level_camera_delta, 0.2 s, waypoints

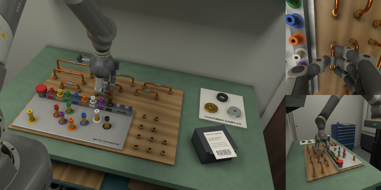R -101 701 832, 1 100 5, 20 -5 98, 12, tips 0 -20 176, 30 11 179, 0 15 178, -30 13 178. Base. Camera 758, 6 65 75, 100 -9 0

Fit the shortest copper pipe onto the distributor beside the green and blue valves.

R500500500500500500488t500509497i500497497m500495498r500494498
